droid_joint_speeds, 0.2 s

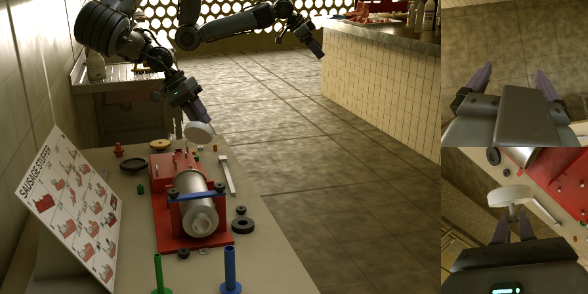R joints -34 47 -80 129 84 -31 -54, 73 -217 241, 52 -8 -85, -73 48 -49, 23. L joints -15 6 1 125 -2 -70 1, 466 275 347, 64 6 -77, -3 -99 -10, 94. Torso joints 725. Base. Camera 218 -1436 643, -7 93 -37, 100 6 -4

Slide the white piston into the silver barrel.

[-0.46, -0.35, 0.37, -0.21, -0.06, 0.34, -1.01, 0.89, 0.00, 0.00, -0.01, -0.01, 0.01, 0.01, 0.00, 0.00, 0.002, 0.000, 0.000, 0.00]
